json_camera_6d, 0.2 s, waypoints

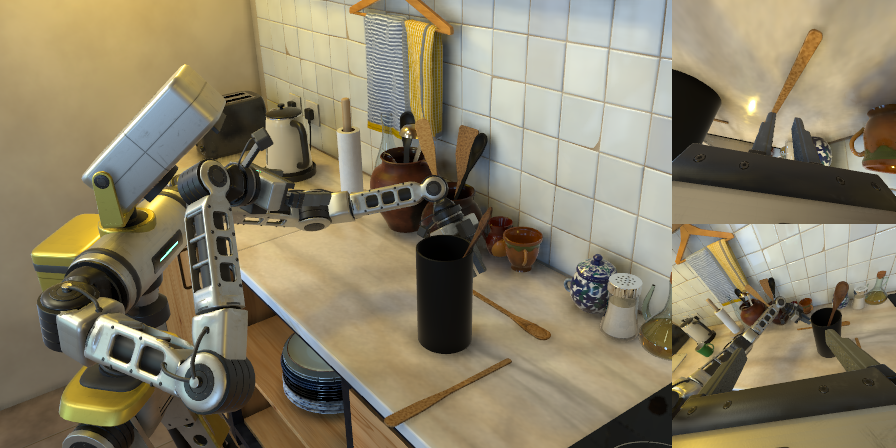R -63 -65 1173, 64 -2 77, 72 37 -59, 110. L 318 106 1547, 44 89 -8, 78 -33 54, 24. Camera 863, -7 -89 -44
{"right": {"position": [-0.063, -0.065, 1.173], "rotation": [0.268, -0.930, -0.251, 0.720, 0.367, -0.590], "gripper": 0.110}, "left": {"position": [0.318, 0.106, 1.547], "rotation": [-0.453, 0.302, 0.839, 0.775, -0.331, 0.538], "gripper": 0.024}}

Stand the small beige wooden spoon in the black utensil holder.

{"right": {"position": [-0.063, -0.065, 1.173], "rotation": [0.268, -0.930, -0.251, 0.719, 0.367, -0.590], "gripper": 0.110}, "left": {"position": [0.316, 0.137, 1.563], "rotation": [-0.451, 0.308, 0.838, 0.774, -0.333, 0.539], "gripper": 0.044}}
